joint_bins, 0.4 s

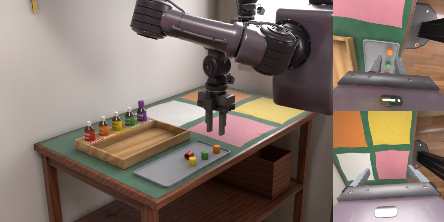R joints 150 41 -132 117 -74 38 -116, 419 -211 262, 0 0 -100, -100 -1 0, 110. L joints 110 35 -114 134 -70 3 97, 317 111 83, 1 0 -100, -100 -1 -1, 36. Torso joints 683. Base. Camera -446 1172 598, 64 -70 -33, -74 -67 -3

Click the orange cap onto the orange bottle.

128 128 128 129 128 128 128 255 113 124 118 123 135 108 125 84 128 128 128 128
